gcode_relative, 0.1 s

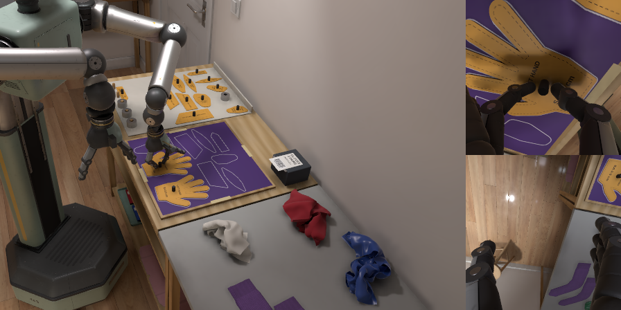R 491 -303 339, -1 0 -100, 50 87 0, 126, tips 0 -75 145, 23 74 147, 0 74 147, -23 74 147. L 463 85 35, 5 8 -100, -46 -88 -10, 19, tips 0 19 145, 23 -102 130, 0 -18 146, -23 -96 135. Base. Camera 1064 -1123 1197, -19 75 -63, 94 32 10

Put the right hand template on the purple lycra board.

T2 G91 G1 X-0.6 Y0.6 Z0.2 A0.0 B0.0 C0.0 S20.3
T2 M100 (thumb) 0.0 1.0 -0.5
T2 M100 (ring) 0.0 -1.0 -1.1
